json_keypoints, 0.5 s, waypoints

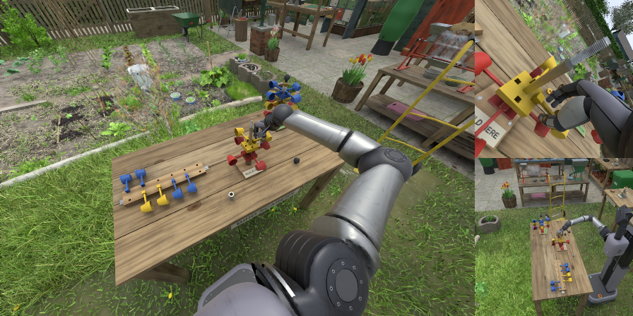R 500 -411 159, -3 -1 -100, 99 -10 -3, 22, tips 12 22 104, 20 56 105, 5 56 105, -8 34 55. Base. Head -33 50. Camera 115 -45 646, 54 -35 -77, -54 -84 0
{"arm": {"points": [503.0, -410.4, 278.8, 478.9, -409.3, 159.4, 520.5, -413.7, 158.3], "thumb": [12.3, 21.7, 104.4], "index": [20.3, 55.9, 104.8], "middle": [4.8, 56.4, 105.0], "ring": [-8.1, 33.9, 55.1]}, "base": [0.0, 0.0, 0.000], "head": [-0.576, 0.871]}

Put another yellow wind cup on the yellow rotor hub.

{"arm": {"points": [517.3, -415.0, 335.0, 495.6, -417.2, 215.1, 537.6, -415.7, 214.9], "thumb": [12.4, 21.6, 104.4], "index": [20.3, 56.0, 104.8], "middle": [4.8, 56.5, 104.9], "ring": [-8.1, 33.9, 54.6]}, "base": [0.1, 0.0, 0.000], "head": [-0.573, 0.871]}
